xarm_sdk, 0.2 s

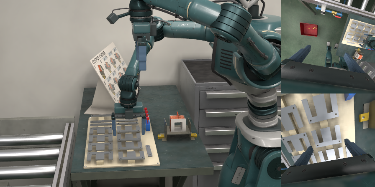R 458 -154 50, 0 -7 -100, -100 -1 0, 104. L 430 234 442, 0 0 -100, 0 -100 0, 110. Base. Camera 515 1585 788, -6 -95 -31, -100 6 -1
right.set_servo_cartesian([458.4, -154.3, 50.5, -179.9, -4.3, -89.3])
right.set_gripper_position(804)
left.set_servo_cartesian([430.4, 234.3, 442.1, 180.0, 0.0, 0.1])
left.set_gripper_position(850)
base.move(0.0, 0.0, 0.0)

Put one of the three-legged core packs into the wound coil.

right.set_servo_cartesian([457.8, -153.5, 43.5, -180.0, -4.2, -89.4])
left.set_servo_cartesian([430.6, 234.3, 441.9, 180.0, 0.0, 0.1])
base.move(-0.2, -0.1, 0.0)
